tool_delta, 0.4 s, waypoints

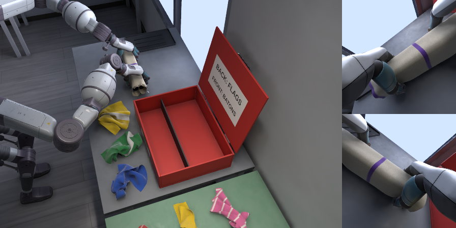R -198 1217 1196, 3 100 2, 92 -3 39, 54, tips 22 21 153, 30 97 154, 6 95 154. L -261 1218 1389, 3 100 1, -97 3 -25, 56, tips 22 -20 153, 30 -97 154, 6 -96 155. Base. Camera 1254, 0 78 63, 100 0 0

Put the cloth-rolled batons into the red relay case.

R500500486501500500485t501516498i500488498m500496499 L500500486500500500486t501484498i499511499m500506499 B500500500
